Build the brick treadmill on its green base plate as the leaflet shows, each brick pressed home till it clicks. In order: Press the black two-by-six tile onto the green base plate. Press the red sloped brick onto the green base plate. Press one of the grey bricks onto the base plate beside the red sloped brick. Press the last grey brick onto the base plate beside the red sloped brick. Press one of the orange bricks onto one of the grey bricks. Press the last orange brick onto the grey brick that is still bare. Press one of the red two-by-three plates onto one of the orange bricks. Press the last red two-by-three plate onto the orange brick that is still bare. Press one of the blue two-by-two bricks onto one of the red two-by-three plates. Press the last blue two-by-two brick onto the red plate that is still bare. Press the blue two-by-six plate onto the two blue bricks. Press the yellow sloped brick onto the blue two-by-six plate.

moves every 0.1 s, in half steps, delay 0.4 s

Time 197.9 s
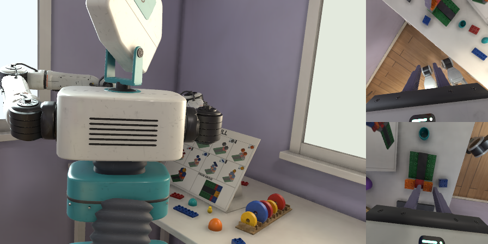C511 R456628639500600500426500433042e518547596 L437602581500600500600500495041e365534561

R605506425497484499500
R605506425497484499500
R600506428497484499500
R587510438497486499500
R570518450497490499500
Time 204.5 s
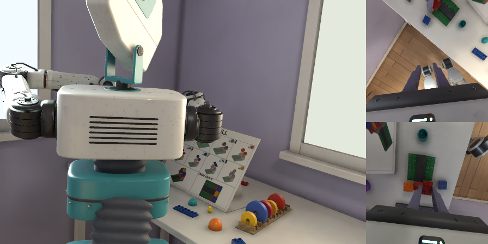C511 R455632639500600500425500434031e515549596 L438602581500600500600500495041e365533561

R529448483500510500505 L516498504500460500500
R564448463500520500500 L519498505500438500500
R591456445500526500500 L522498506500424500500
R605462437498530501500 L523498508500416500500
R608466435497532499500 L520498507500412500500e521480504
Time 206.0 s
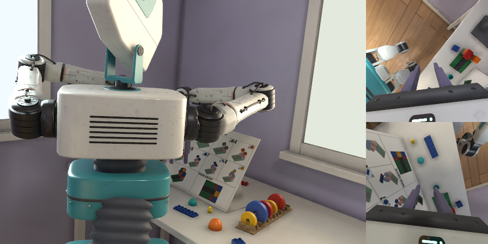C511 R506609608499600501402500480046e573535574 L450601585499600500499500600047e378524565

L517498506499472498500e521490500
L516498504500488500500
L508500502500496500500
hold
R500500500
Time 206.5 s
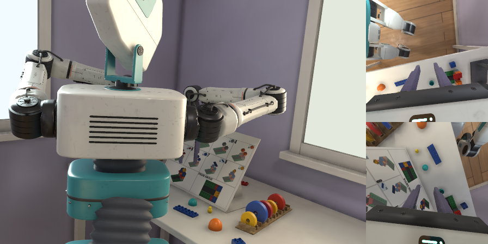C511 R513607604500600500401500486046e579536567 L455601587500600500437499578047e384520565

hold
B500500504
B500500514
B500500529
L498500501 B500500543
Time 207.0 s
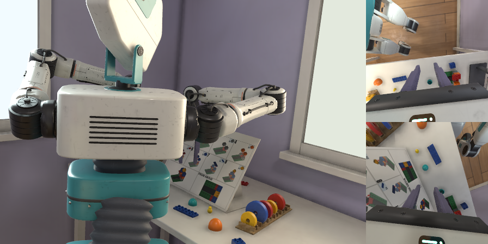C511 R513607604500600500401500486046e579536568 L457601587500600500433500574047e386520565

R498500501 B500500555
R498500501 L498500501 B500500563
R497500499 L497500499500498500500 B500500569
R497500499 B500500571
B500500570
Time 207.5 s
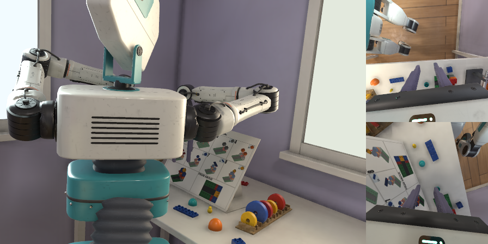C511 R505607608500600500403500478046e573536577 L449601587500600500427500569047e381520559

B500500564
B500500556
B500500545
L502500502 B500500532
R502500502 B500500517
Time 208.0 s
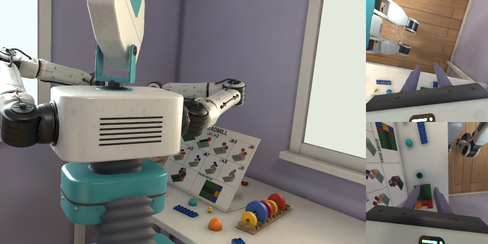C511 R474607614500600500412500453046e548536602 L426601580500600500412500547047e367520535

B503500505
R504500500 L502500500500502500500 B512500499
B525500499
L498502504500500500500 B537500500
B548500501
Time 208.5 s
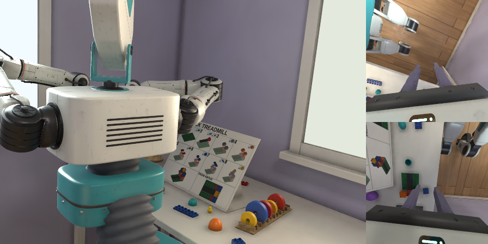C511 R456607615500600500420501440046e530536614 L413601573500600500406500533047e362520520

B555500501
B560500501
B563500500
B562500500
B558500500
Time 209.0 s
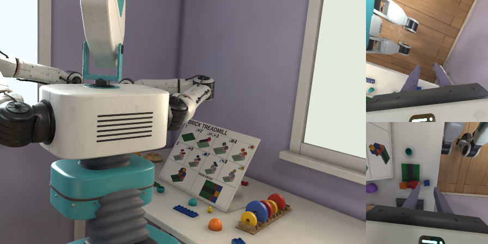C511 R445607629500600501420500441046e518536630 L402600587500600500406500534047e349520537

B552500500
B544500500
B533500501
B520500501
B508500500
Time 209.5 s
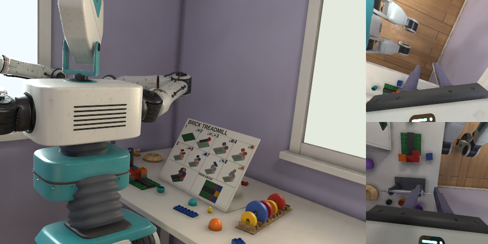C511 R425607652500600500420500441046e500536651 L383601611500600500406500534047e332520558

B501500496
B499500491
B500500486
B501500480
B502500474
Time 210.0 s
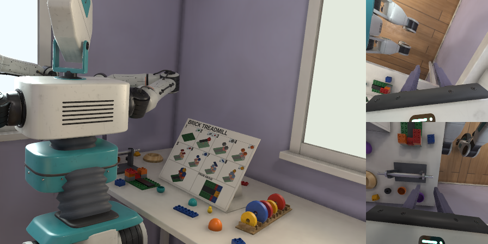C511 R415607665500600500420500440046e490536664 L373601623500600500406500533047e321520570

R500500500500502500500 B503500469
B503500463
R500500502 B503500458
R502500500 B503500453
R502500500 B503500448
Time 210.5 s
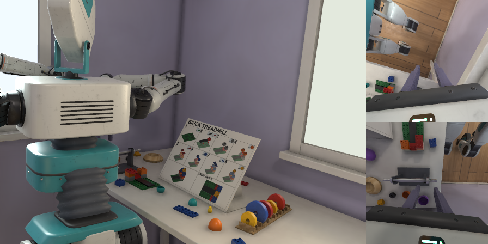C511 R422607665500600500416500446046e497536659 L378601626500600500408500539047e323520576

B503500443
L502500499 B503500439
B503500435
B504499431
R502500499 B504499428
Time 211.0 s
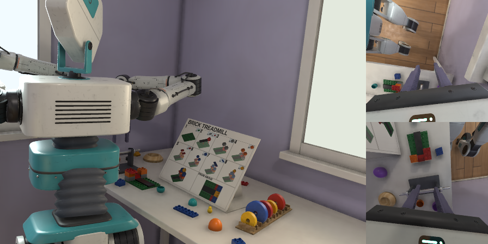C511 R444607664500600500407500463046e519536642 L393601635500600500417500556047e331520598

B504500426
B504500423
B505500420
B505500418
B505500417
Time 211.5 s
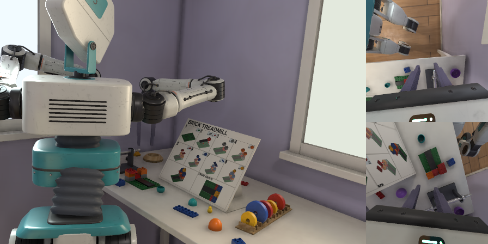C511 R471607658500600500401500486046e537536621 L414601641500600500432500574047e344520618

B505499417
B505499416
B504500415
B504500415
B505500417
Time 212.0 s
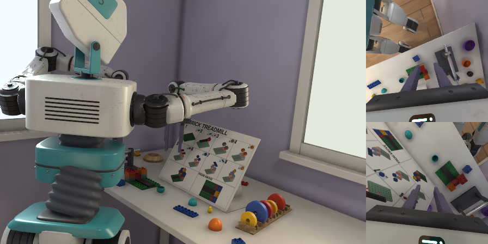C511 R501607640500600500401500516046e553536585 L442601641500600500458500591047e368520640

B505499418
B505499419
B504500421
B504500423
B504500426
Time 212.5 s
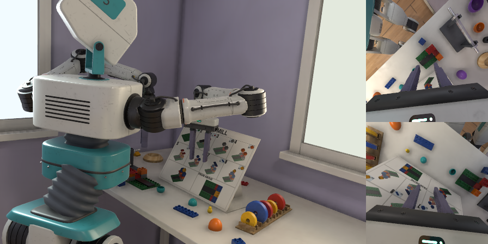C511 R528607609500600500413500550046e557536536 L473601631500600500492500600047e407520657

B504500429
B504500432
B504500436
B503500440
B503499444
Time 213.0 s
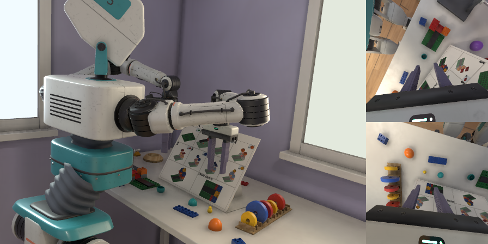C511 R541607577500600500432500573046e548536499 L495601614500600500522500598047e439520658

B503499449
R500500502 B503500454
B502500459
B502500464
B502500470
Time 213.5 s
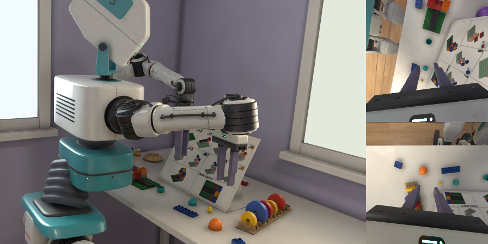C511 R544607553500600500449500586046e536536478 L507601599500600500542500591047e459520655

L500500502 B501500475
B501500481
B501500487
R501500502 B501500493
hold
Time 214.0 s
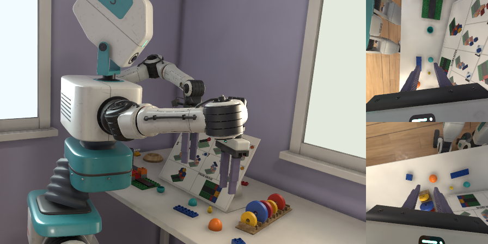C511 R544607536500600500462500593046e525536463 L514601586500600500555500583047e474520649

hold
hold
hold
E506501
E527504
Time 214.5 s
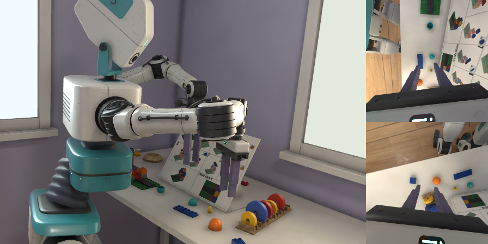C511 R543607531500600500466500594046e521536459 L515601583500600500559500581047e479520647

E559509
E592515
E616518
E626520
E619518
E597515
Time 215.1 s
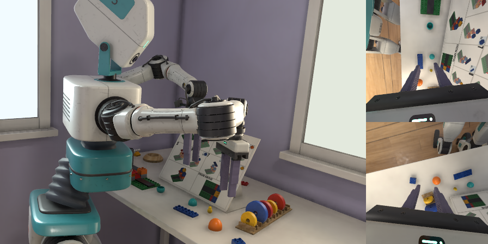C511 R543607531500600500466500594046e521536459 L515601583500600500559500581047e479520647

E562510
hold
hold
hold
hold
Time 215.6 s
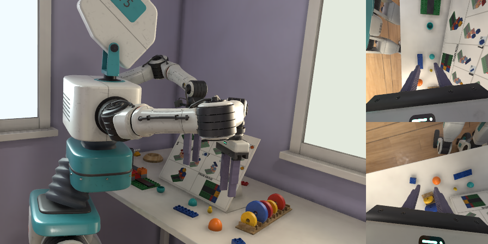C511 R543607531500600500466500594046e521536459 L515601583500600500559500581047e479520647

hold
hold
L502490522500494500516
L503478548500488500500
L505464576500480500500
L508454596500472500500
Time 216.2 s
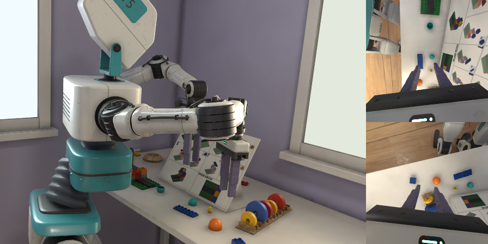C511 R543607531500600500466500594046e521536459 L515601583500600500559500581047e479520647

L511450610500468500500
L513448615500468500500
L513446615502466501500
L512446617502466501500
L512446617502466501500e455488532
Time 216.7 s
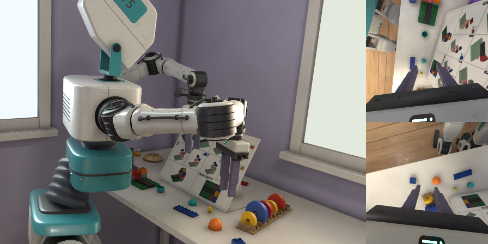C511 R543607531500600500466500594046e521536459 L517592601501600500543500590063e471517658

L512446617502466501500e459486523
L513446615502466501500
L514450618502466501500
L514458621503466499500
L514468622503466499500
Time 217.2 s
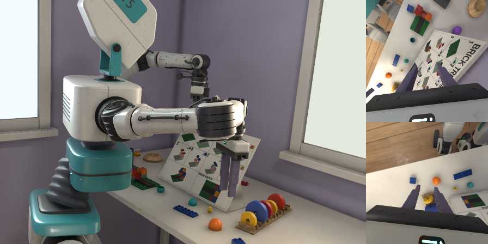C511 R543607531500600500466500594046e521536459 L520577634500600500512500599063e456515672

L513490624502466501500
L513516622502464501500
L513550611503466499500
L513580595503466499500
L509604574503466499500e504540518
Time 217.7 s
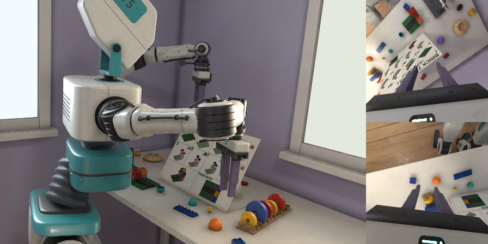C511 R543607531500600500466500594046e521536459 L523565667500600500480500598063e450515676

L508618555503466499500
L505624540501466498500
L505624532501466498500
L506624531501466498500
L505620528501468498500
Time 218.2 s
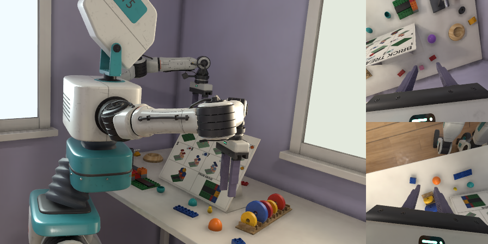C511 R543607531500600500466500594046e521536459 L525585693499600500449500586063e452523679

L502604524501472498500
L504586518501478498500
L503564511501488498500
L502544504
L500520500
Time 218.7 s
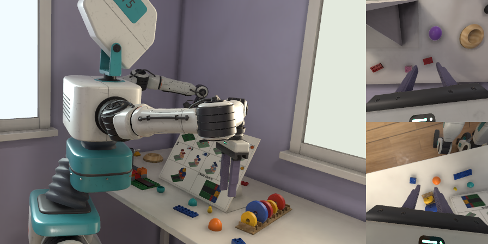C511 R543607531500600500466500594046e521536459 L526618701500600500425500566063e454538683

L500506500
hold
hold
L501514498
L501530498
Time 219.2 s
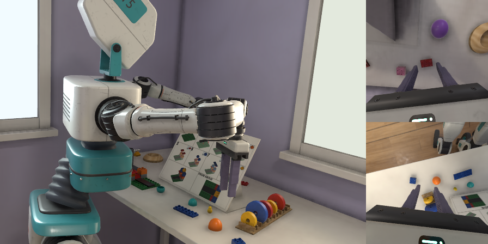C511 R543607531500600500466500594046e521536459 L527631703500600500420500560063e456546682

L501542498
L501544498
L499536497
L501524498
L500512500
L500506500
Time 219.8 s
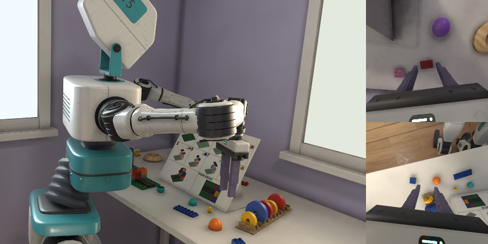C511 R543607531500600500466500594046e521536459 L527637703500600500420500560063e457549682

hold
hold
L500500500500500500460
L500500500500500500460
L500500500500500500460
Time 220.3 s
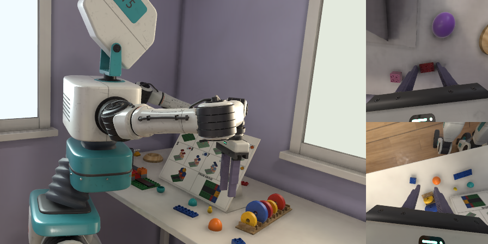C511 R543607531500600500466500594046e521536459 L527643703500600500420500560063e458552681

L500500500500500500460
L500500500500500500490
L500500500500500500490
L500500500500500500490
hold
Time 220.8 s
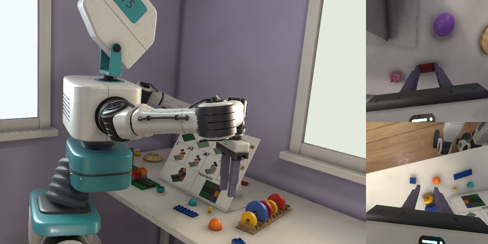C511 R543607531500600500466500594046e521536459 L527643703500600500420500560047e458552681

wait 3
Re500498500 L500476500e500480500
L495448502
L475426511500502500500
L450422520499506502500
L421444531499508502500
L396472529499508502500
L389488497499506502500
L394492456499506502500
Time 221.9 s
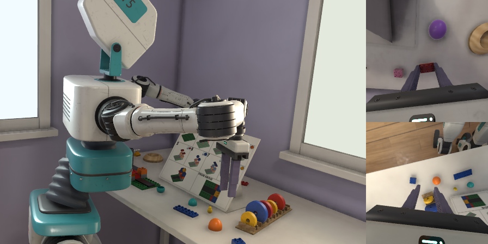C511 R543607531500600500466500594046e521536459 L523631704501600501421500561047e454546684

L406494422499508502500
L422494403499508502500
L434494394499508502500e439500502
L438496389498508503500
L442496387498508503500
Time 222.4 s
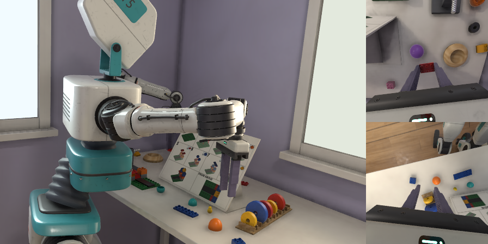C511 R543607531500600500466500594046e521536459 L496624702501600501425500566047e425540694

L445496386499508502500
L447494387497506501500
L448496393497506501500
L458510412498506503500e521490500
L468524434498504503500
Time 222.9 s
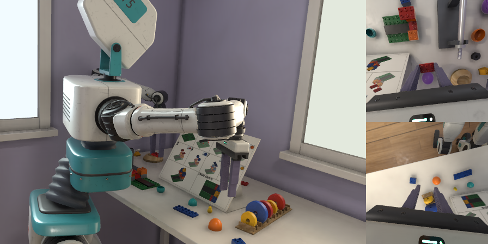C511 R543607531500600500466500594046e521536459 L477622669501600501431500572047e408541694

L484532463
L495534488e507520504
L498522499
hold
hold
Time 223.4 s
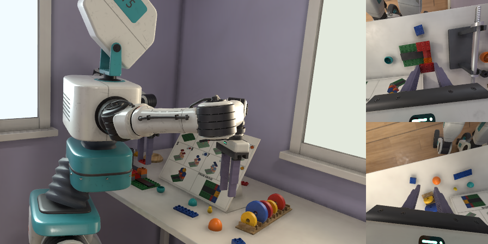C511 R543607531500600500466500594046e521536459 L468625649500600501434499575047e410540694

hold
L502504501
L502510501
L500510500
L500506500
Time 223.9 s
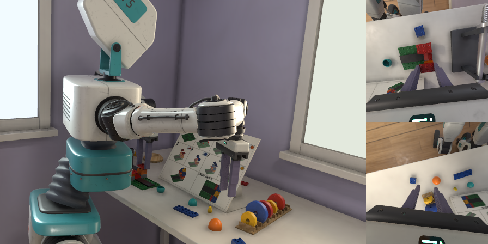C511 R543607531500600500466500594046e521536459 L467629648500600500434500575047e411543695

hold
L500504500
L500512500
L500518500
L500516500
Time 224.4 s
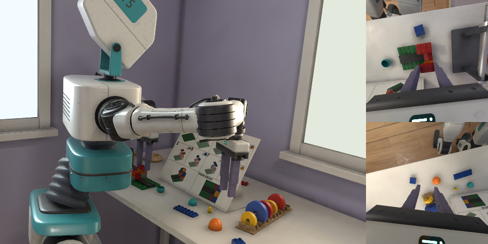C511 R543607531500600500466500594046e521536459 L467631648500600500434500575047e412544695

hold
L500508500
L500502500
hold
L500500500
hold
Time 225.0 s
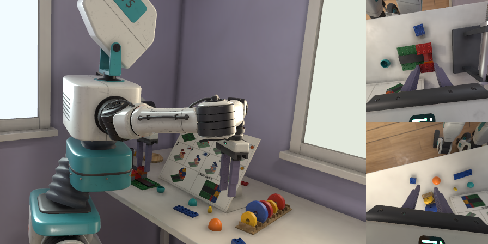C511 R543607531500600500466500594046e521536459 L467632648500600501434500575047e412544695

hold
L500500500500500500514
L500500500500500500509
hold
hold
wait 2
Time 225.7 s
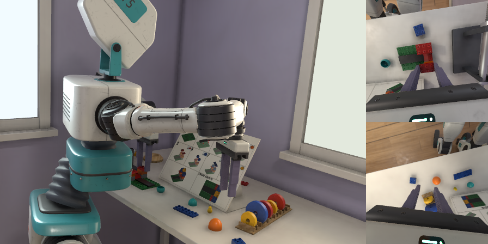C511 R543607531500600500466500594046e521536459 L467632648500600500434500575050e412544695

R505508491 L501488503500502500500
R511522476 L502464508500506500500
R521540459500502500500 L517452530500524500490
R532556443 L539454566500548500500
R536562440 L555462591500564500500
R530560446 L564472603500572500500
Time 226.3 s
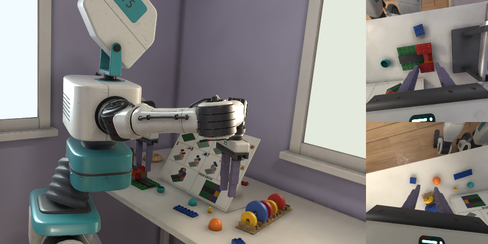C511 R544608530500600500466500594046e520537458 L467630649500600500435500576056e411543695

R521552463 L574480604502576501500e532482500
R511542481 L583486597502576501500e557476497
R504528493 L592490589503576499500e572480495
L597496580501574498500e584484490
R499502502 L603500574501574498500e594494484
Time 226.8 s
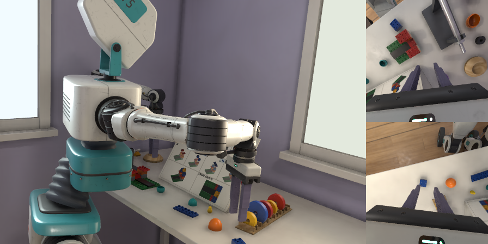C511 R551622517500600500467500594046e516544452 L478619667500600499474501597046e409542695

L607502567504574498500e600506478
L601504557504568498500e599508471
L590504548503558499500
L572504536503544499500
L552504525503528499500
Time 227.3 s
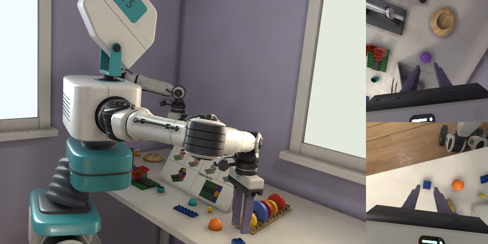C511 R553628514500600500467501594046e515546451 L506617693499600499549501587046e435538691

L532504516504514498500
hold
hold
L500500500500500500500
hold
